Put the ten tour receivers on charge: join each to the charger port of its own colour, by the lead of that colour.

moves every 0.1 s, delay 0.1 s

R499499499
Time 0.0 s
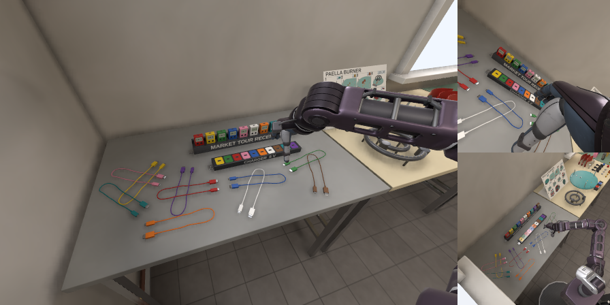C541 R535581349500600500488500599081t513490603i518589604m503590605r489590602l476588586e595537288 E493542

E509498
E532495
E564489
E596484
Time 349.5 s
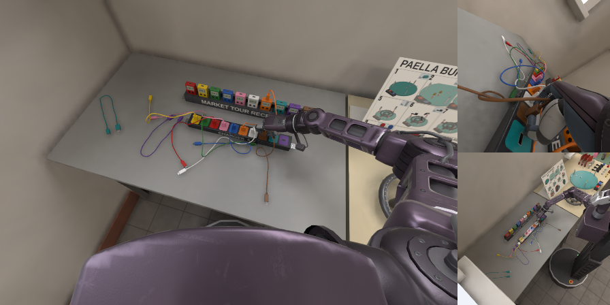C563 R533648347480596521408474528009t514525590i514557592m505537553r491536547l481535543e593579285 E500563

R498490500492498496500t501498501m500500505r500499503e497482515
R498487501486497494500m500500504r500501504l500500502
R498488502483497491500m500500503r500499504l500499504
R499492501484498489500m500500502r500499504
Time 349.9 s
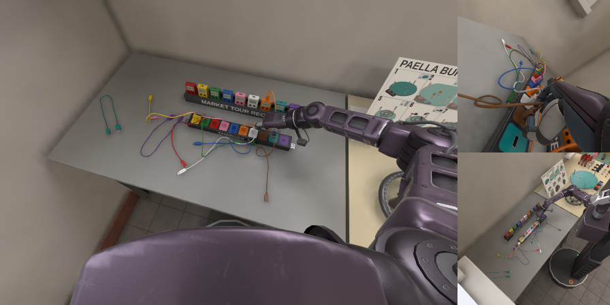C563 R532644347485598508406483528011t514523590i514556591m505537561r492535552l482533547e591571291 E500563

R499496500490499492500l501499502
Rl501500501
hold
R499499499
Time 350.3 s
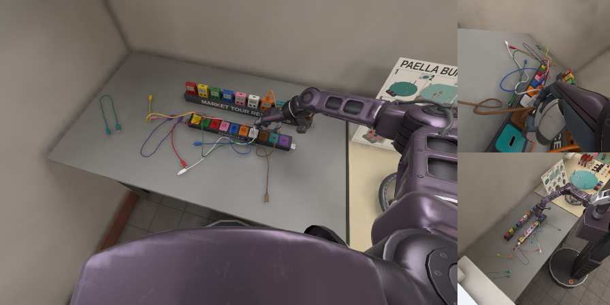C563 R533643347493600496404495529011t514523591i514556591m505537562r491534555l482532550e589568295 E500563

hold
Rt500505500i500495500
R498499498
Ri501495500
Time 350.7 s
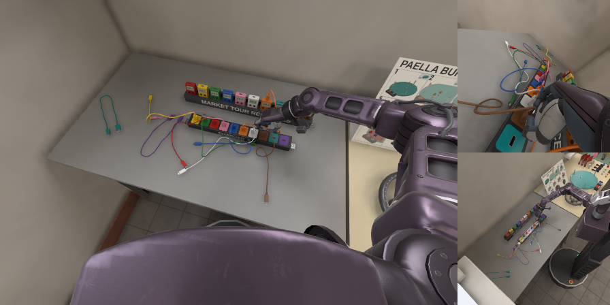C563 R533643347493600496404495529008t514525591i515554592m505537562r491534555l482532550e588568295 E500563

R499500498i501495500
R500501499t500501500
R500503499t500497500i500499500
R499503500t501504497i501494497m500500499r500500499l500500499
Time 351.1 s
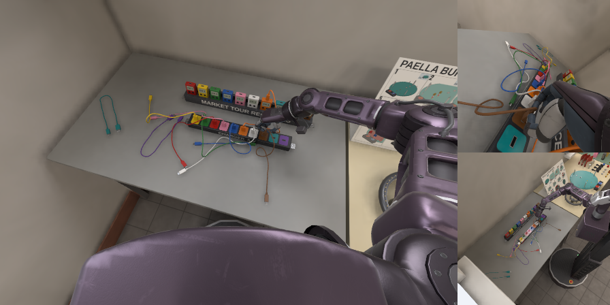C563 R533643346493600496404495529002t514528591i516549592m505537562r491534555l482532550e589568295 E500563

R498503500t500503500i500499500m500500501r500500501l500501500
R498503500
R498504499t500503499i500497499m500500501r500501500
R499507499t501510494i502488493m500500497r500500498l500500498
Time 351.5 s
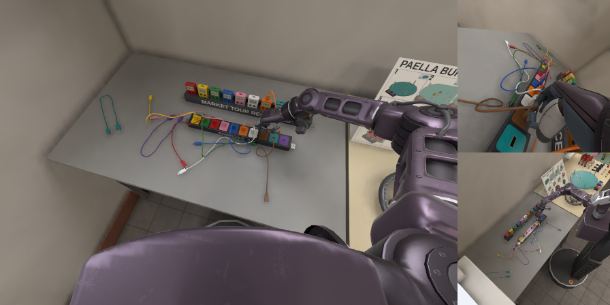C563 R532644347493600497404494529000t515531589i516547591m505537563r492534556l482533550e588569295 E500563

R499508500t503517490i504483488
R499509500t502516491i503484490r500500497l501500498
Rt502515492i503485491m500500497l501501498
Rt502514493i503486492r500500498
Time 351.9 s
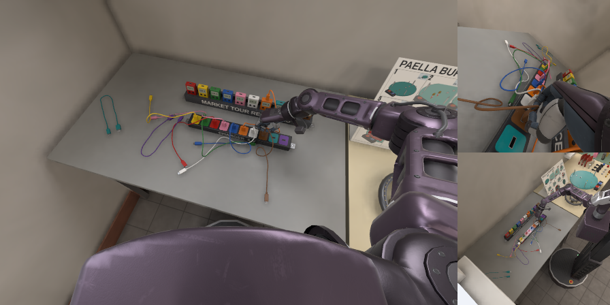C563 R532644348493600497404494529000t515531588i516546590m505537560r492534553l482533548e588570296 E500563

Rt502513494m500500497r500500498l500500498
Rt502512495i503487493m500500497r500500498l500500498
Rt502511495i503488494r500500498
Ri502489494m500500498r500500498l500500498
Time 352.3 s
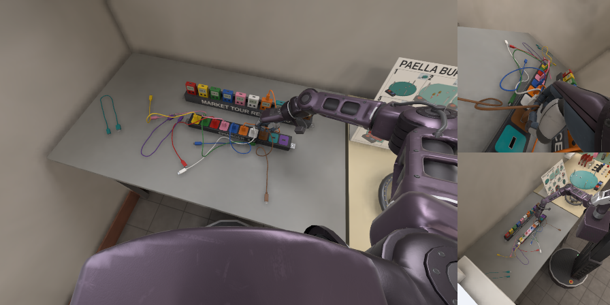C563 R532644348493600497404494529000t514531588i516546590m505537556r492534551l482534545e587570296 E500563

R500509498t502510496m500500498r500501498
R500510498m500501498l500501498
R500511497r500501498
R500512496t502511495i502488494
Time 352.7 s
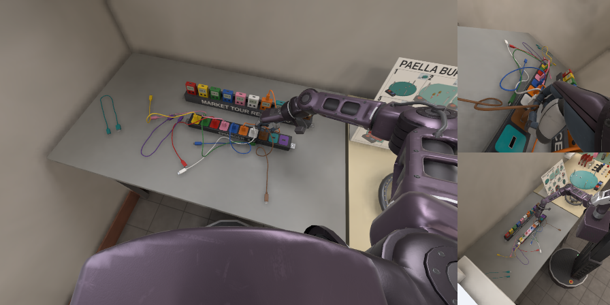C563 R532644348493600497404494529000t515531588i517546590m505537553r492535548l482534543e588570296 E500563

R500512497t502512495i502487493r500501499
Rt501513494
R499509498t502512495
hold
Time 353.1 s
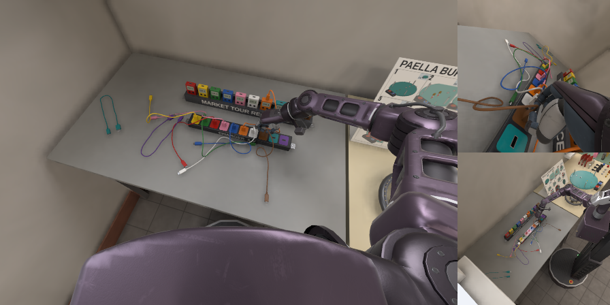C563 R532645348493600497404494529000t515531588i516546590m505538553r492535547l482535543e587570296 E500563

hold
R500504498t502511495i502489494
R500501498t501505498i501495497m500499503r500499501l500500501
R500499498t500496501i499505501m500498506r500499503l501499504
R500498498t499491502i498511501m500500507r500500505l501498506
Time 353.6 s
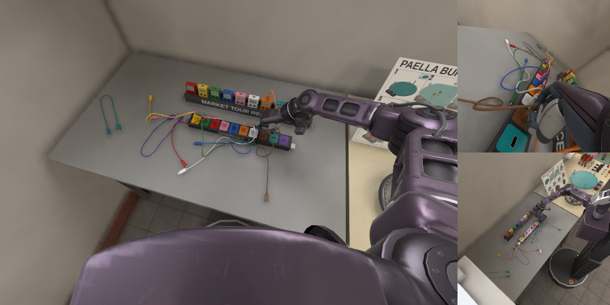C563 R532645347493600497404494529000t515531588i516546590m505537553r492535547l482535543e588570295 E500563

R499497498t499489503i498512501m500500506r500499505
R499496499i499508501r500499503l500499503
R499495499t500497501i500502501m500500502r500500502
R499493500r500500502l500500501
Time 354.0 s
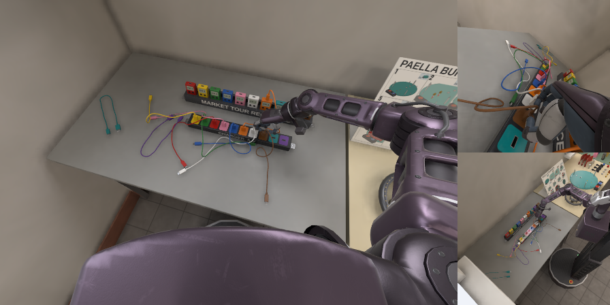C563 R532644347493600496404495529013t514521591i514557591m505536561r492534553l482533549e588569295 E500563

R499487500t500501499i500499500l500500501
R499479500e505485501
R498470495501500500500r500500501e510478498
R496466489502500499500
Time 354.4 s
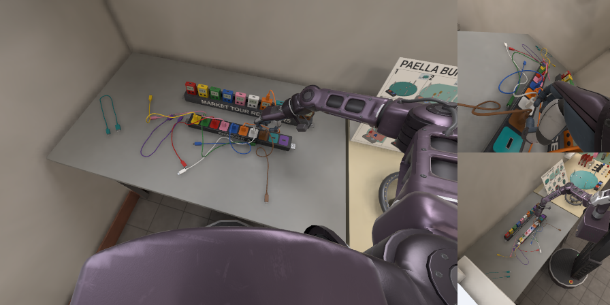C563 R532639347493600497404495529013t514521590i514557592m505537562r492534555l482533550e589566295 E500563

R494469480504500499500
R492474474504500499500
R494484479
hold
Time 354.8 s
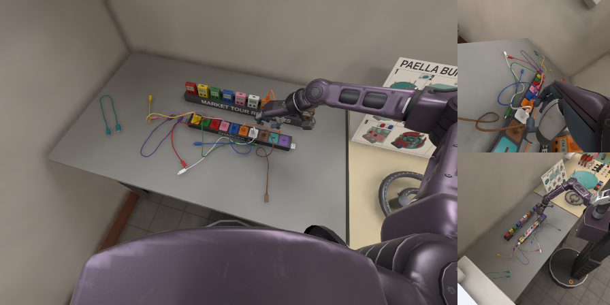C563 R531628341495600501404494528012t514522590i514557592m505537562r492534555l482533550e595556291 E500563

hold
hold
hold
hold
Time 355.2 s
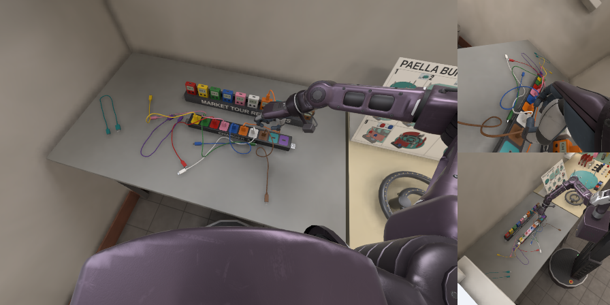C563 R530626338495600501404494528012t514522590i514557592m505537562r492534555l482533550e596555290 E500563

R499480499
R499463500e506480495
R499468499
hold
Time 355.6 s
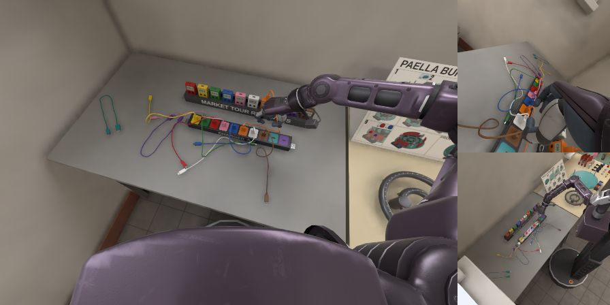C563 R530619339494600502404494528012t514522590i514557592m505537562r492534555l482533550e597552289 E500563

R499498499
hold
hold
B500502500
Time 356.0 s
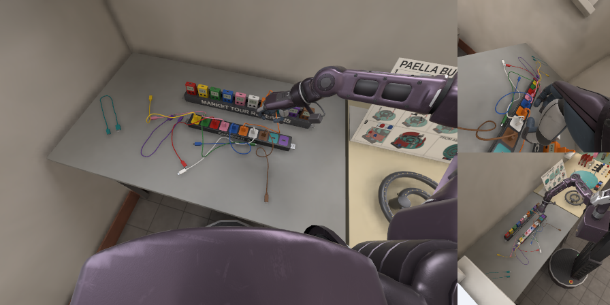C563 R530616338495600501404494528012t514522590i514557592m505537562r492534555l482533550e598550289 E500563

B500509500
B499518500
B499527500
B499536499
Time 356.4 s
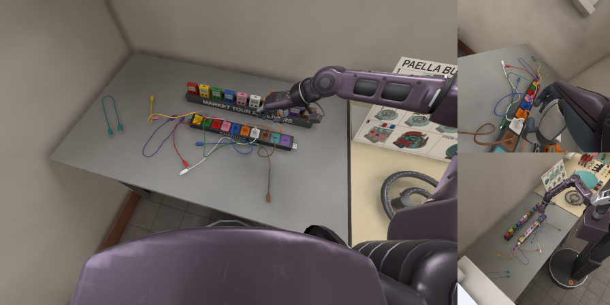C563 R529616338494600501404494528012t514522590i514557592m505537562r492534555l482533550e596550289 E500563

B499544499
B498551499
B498557500
B498562500
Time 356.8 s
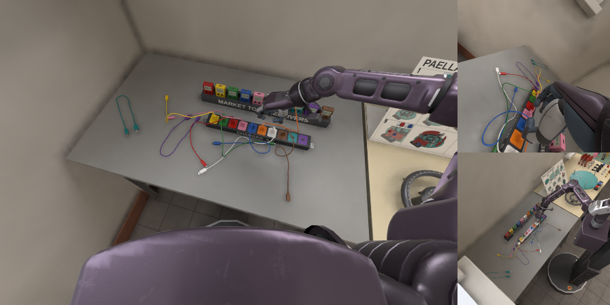C563 R529616338494600501404494528012t514522590i514557592m505537562r492534555l482533550e597550289 E500563

B498566499
B498567499
B498569499
B498569499
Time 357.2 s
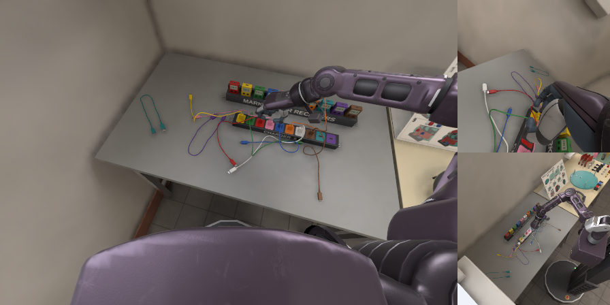C563 R530616338495600501404494528012t514522590i514557592m505537562r492534555l482533550e598550289 E500563

B497567499
B497563499
B498560499
B499555499
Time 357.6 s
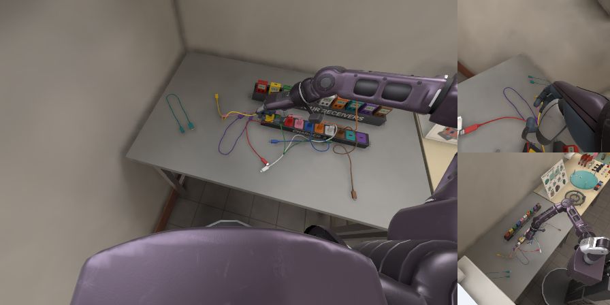C563 R530616338495600501404495528012t514522590i514557592m505537562r492534555l482533550e599550289 E500563

B499548500
R499500500 B498540500
B499532500
B499523500
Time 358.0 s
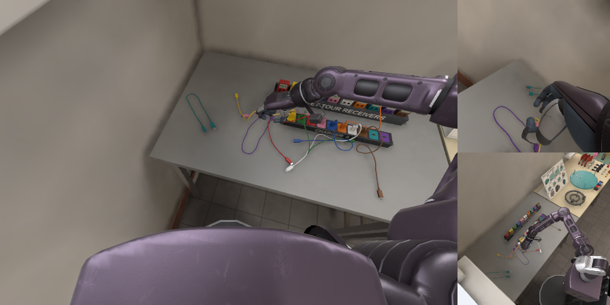C563 R531616338495600501404495528012t514522590i514557592m505537562r492534555l482533550e599550289 E500563

B500514500
hold
hold
hold
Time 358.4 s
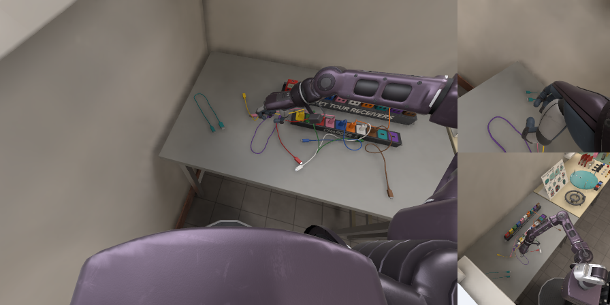C563 R530616338495600501404495528012t514522590i514557592m505537562r492534555l482533550e599550289 E500563

hold
hold
R496501500500502500500t500499500i500501500
R489507505500509499500t500498500i500502500
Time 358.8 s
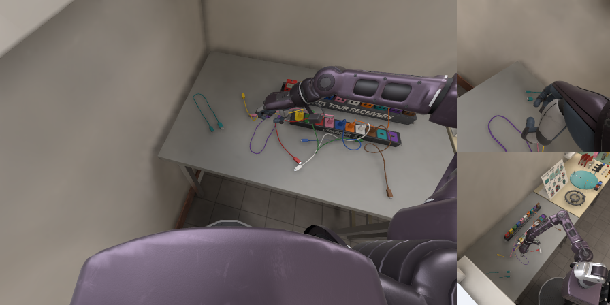C563 R530616339494600501404494528012t514522590i514557592m505537562r492534555l482533550e598550289 E500563

R481513511500518499500
R478514512500523499500
R479512510500525500500i500501500
R481510508500526500500
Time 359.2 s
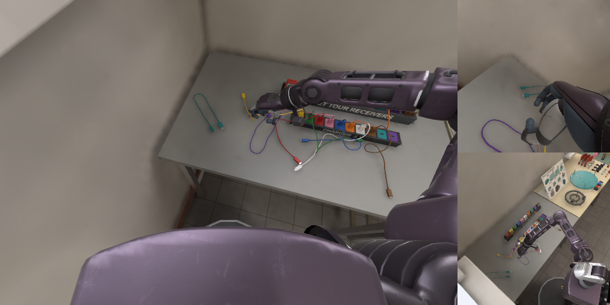C563 R525621342496600502412496547015t514520590i514559592m505537562r492534555l482533550e593548294 E500563

R480512509500531500500e493545502
R479513512501538500500e488553503
R479514514501542500500e478546509
R478513514501543500500e468536515
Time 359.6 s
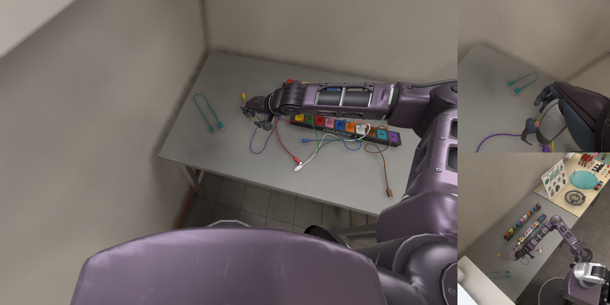C563 R517626346498600502438497578015t514520590i514559592m505537562r492534555l482533550e589560297 E500563

R477513512500543500500e460528519
R478513511500543499500e453522521
R477514511500543499500e445512524
R476516511500542499500e438495527
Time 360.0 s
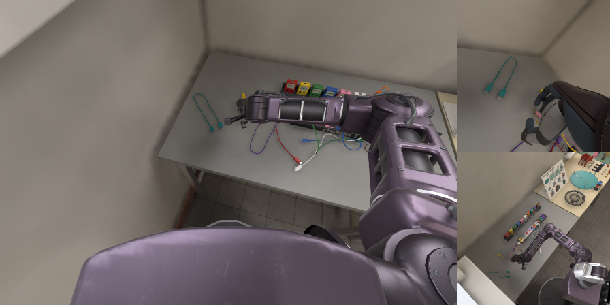C563 R507632352499600503498497600015t514520590i514559592m505537562r492534555l482533550e568572307 E500563

R475517512500542499500e427475529
R475517514500542499500e419471523
R475519515500540499500e420487510
R474523515500536500500e423509497
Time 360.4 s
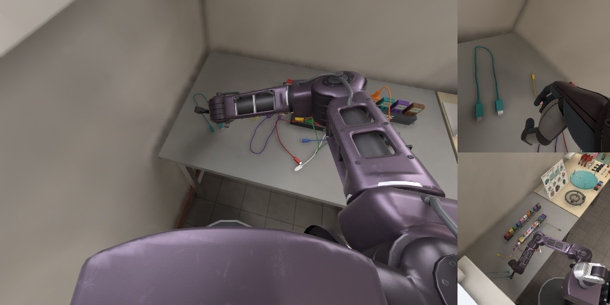C563 R499638356501600502546498589015t514520590i514559592m505537562r492534555l482533550e547566315 E500563

R479524510501524500500e446521489
R488521505e472523488
R497513500e492516493
R500505499
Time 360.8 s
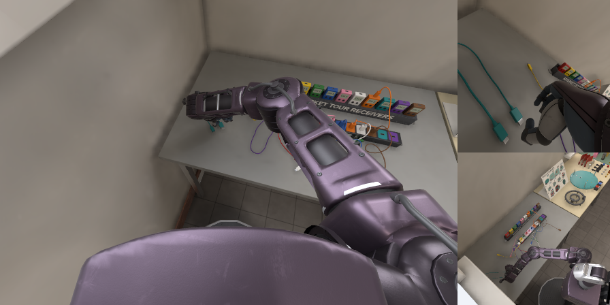C563 R492647361502600502573497568015t514520590i514559592m505537562r492534555l482533550e525571312 E500563

R500501499500500500500
R500500500
hold
hold
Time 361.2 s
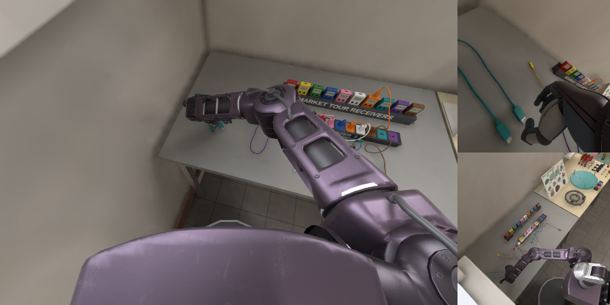C563 R491649361502600502573497568015t514520590i514559592m505537562r492534555l482533550e524573311 E500563

hold
hold
R500499499
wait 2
R498508506500505500500
R496515510500510500500e471522483
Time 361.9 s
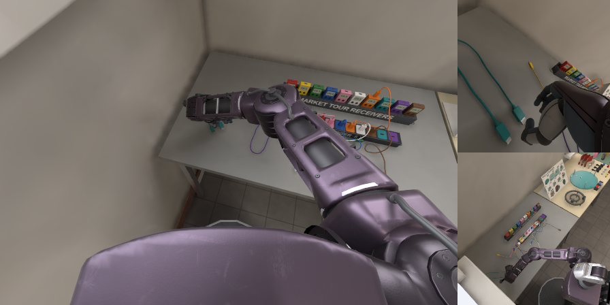C563 R492649361502600502574497567015t514520590i514559592m505537562r492534555l482533550e524573312 E500563

R496517507500509500500
R498515501
R500512499
R500510499
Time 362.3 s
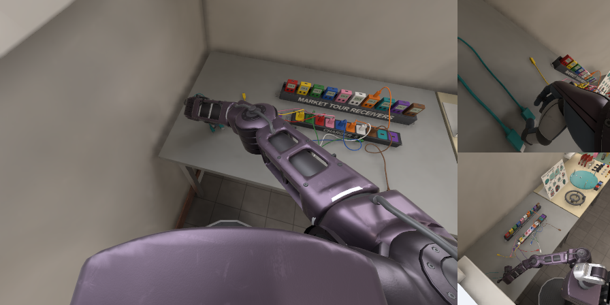C563 R491655364502600501580497560015t514520590i514559592m505537562r492534555l482533550e515580306 E500563

R500507499
R499504499e497507495
hold
hold
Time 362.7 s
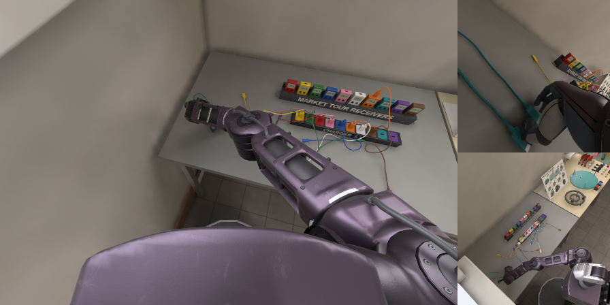C563 R491658364502600501580497560015t514520590i514559592m505537562r492534555l482533550e512583304 E500563

Rt500499501
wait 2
Rt500505500i500495500
hold
Rt501505500i501495500
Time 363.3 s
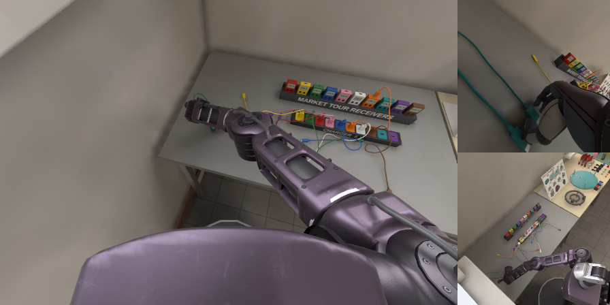C563 R491658364502600501580498560013t514521591i514557592m505537562r492534555l482533550e512583303 E500563

Ri501495500
Ri501495500
Rt500498500i500495500
Rt500499499i500499499
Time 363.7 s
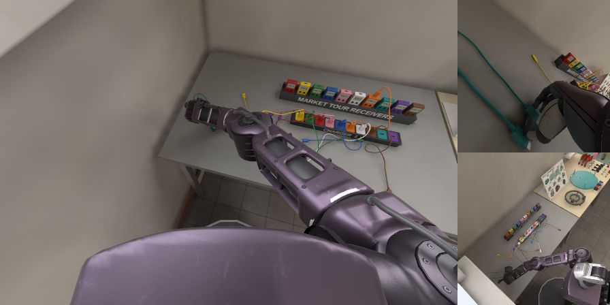C563 R491658364502600501580498560007t514524591i515552592m505537562r492534555l482533550e512583303 E500563

Rt500503498i500497498m500500499r500500499l500500499
Rt501507497i501496497m500500497r500500497l500500498
Rl501500498
R500498499t501507498i501494498m500500497l501500498
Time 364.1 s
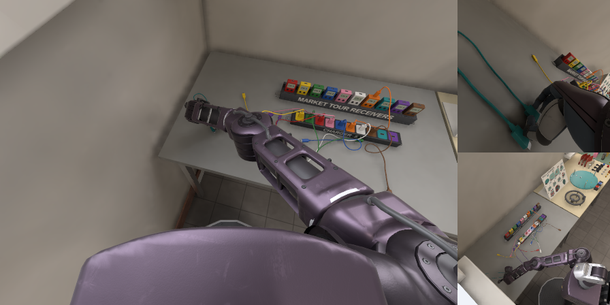C563 R491658364502600501580497560006t514525590i515551591m506537560r492534553l482533548e512583303 E500563

R500494499t501506498m500500497r500500498l501501498
R500488500i501493498r500500498l500500498
R499482500t501507497i501493497m500500497r500500498l500500498
R499477500r500500498l500500498e512478514
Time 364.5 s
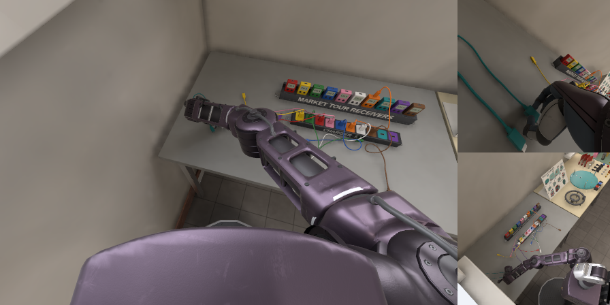C563 R491655364502600501580497560006t514525591i515550592m506537557r492534551l483533546e514582305 E500563

R499472499e511467517
R501476499m500500498r499500498l500501498e508469514
R501486499
hold
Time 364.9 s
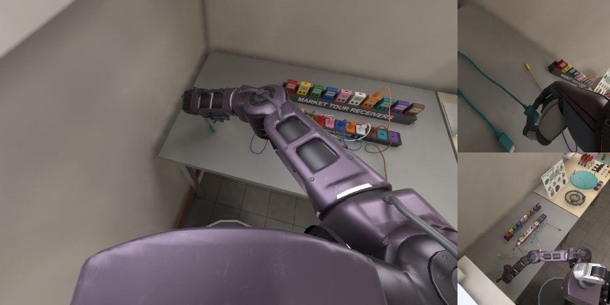C563 R491646364502600502580497560006t514525591i515550592m506537554r492534549l482534544e519572311 E500563

Rm500501499r500501499l500501499
hold
R499499497500499500500
R501493486500496500500r500501499e513483508
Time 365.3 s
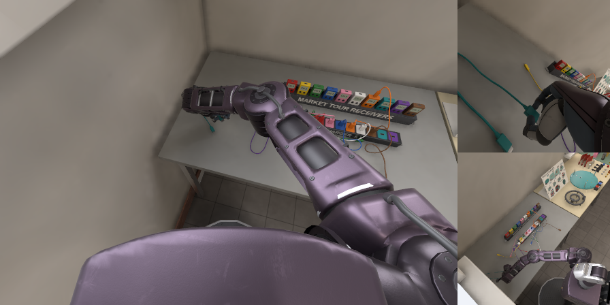C563 R491645364502600501580497560006t514525591i515550592m506538553r492535548l482535543e519571311 E500563

R505486474500492500500t501508496e524469514
R509480462500487500500r500501499e530459515
R511477455500483499500i502492496e531458511
R512475451500480499500e527458508
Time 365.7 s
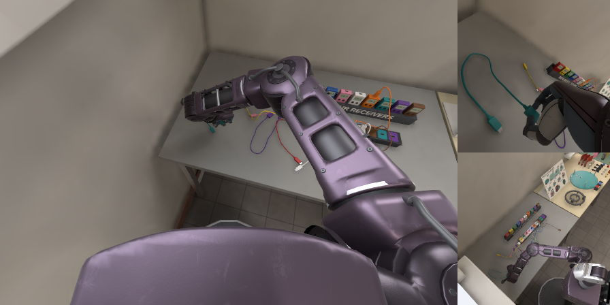C563 R493639351502600503569497572006t514525591i515550592m506538553r492536547l482535543e529557316 E500563

R512476451500479499500e523462505
R516477452499477500500
R522478455499476500500
R532483460500475499500e534475497
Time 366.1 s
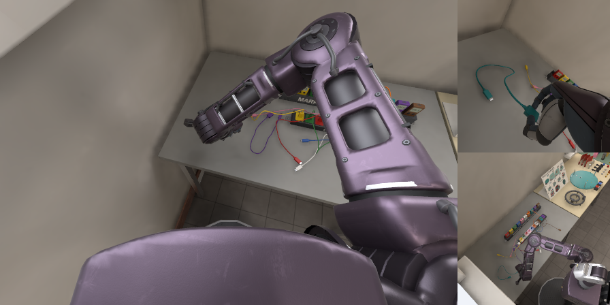C563 R499631335502600503548496588006t514525590i516550592m506538553r492536547l482535543e537546317 E500563

R539486466500475499500e539477494
R545490472500474500500e548479490
R548493476499474500500e560483485
R549495478500475500500e582501473
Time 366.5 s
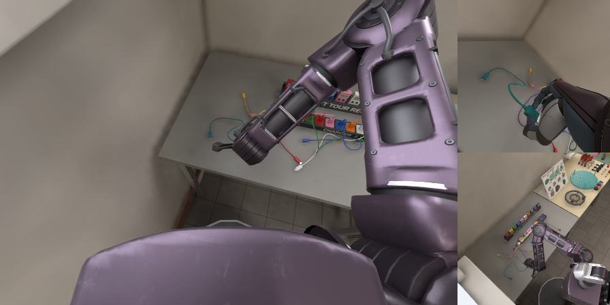C563 R515625322501600505515495599006t514525590i516550592m506538553r492536547l482535543e553537315 E500563

R549495479500476500500e602516453
R550495480500476500500e609524428
R550495480500477500500e598523408
R550495480501478499500e582519393
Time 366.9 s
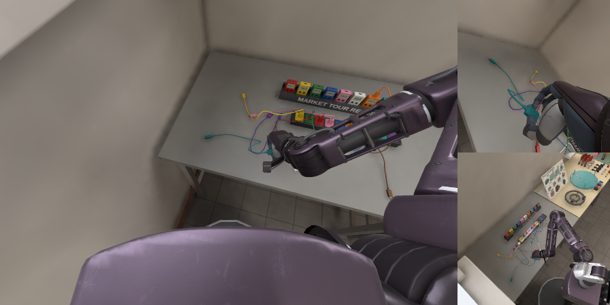C563 R534624314499600504481496598006t514525590i516550592m506538553r492536547l482535543e589541298 E500563

R550495480501480499500e560521385
R548495481500483500500e538525385
R545496482500486501500e519527396
R545495482501491501500e504522410
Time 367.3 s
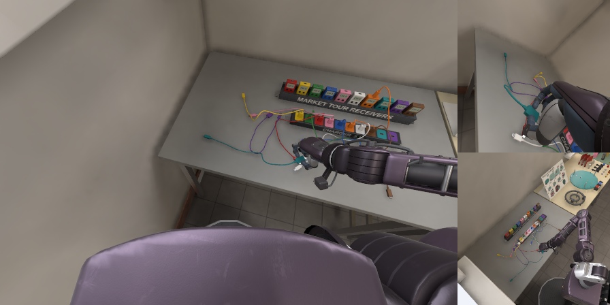C563 R553622307498600503457496590006t514525590i516550592m506538553r492536547l482535543e614549256 E500563

R547495481e496508427
R549495481
R548496481
R538497485500499499500
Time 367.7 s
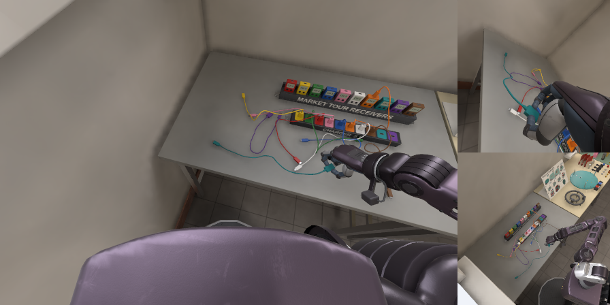C563 R572620300497600505452494588006t514525590i516550592m506538553r492536547l482535543e614553225 E500563

R526498490
R513499495
R504499499
hold
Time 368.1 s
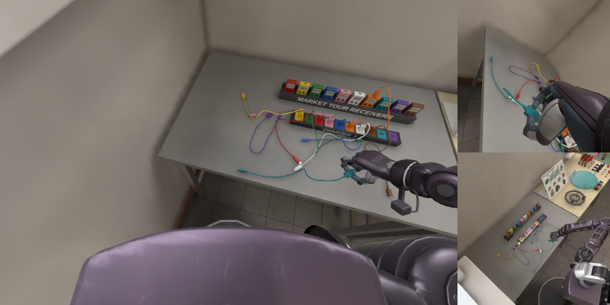C563 R582619296498600505452494587006t514525590i516550592m506538553r492536547l482535543e611549216 E500563

hold
hold
Rt502508497
R498501501
R497501501
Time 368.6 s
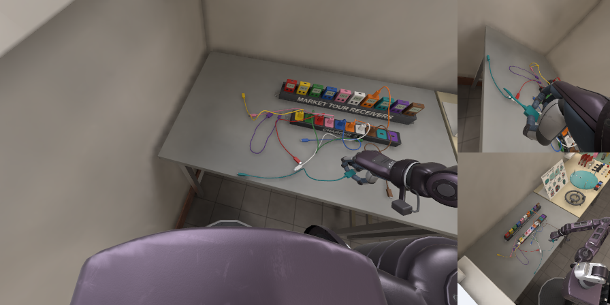C563 R582619296498600505452495587006t515525591i516550592m506538553r492536547l482535543e611549216 E500563

hold
R498500501
hold
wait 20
Re505431550
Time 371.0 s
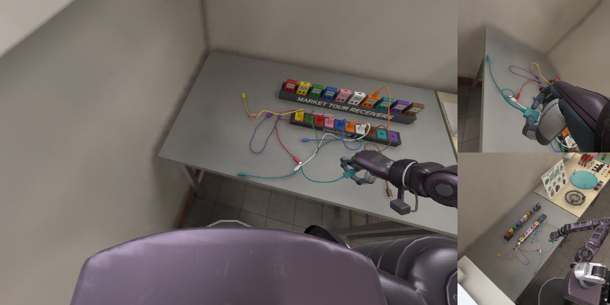C563 R582619296498600505452495587006t515525591i516550592m506538553r492536547l482535543e612549217 E500563

Re503411572
hold
hold
Re499464548
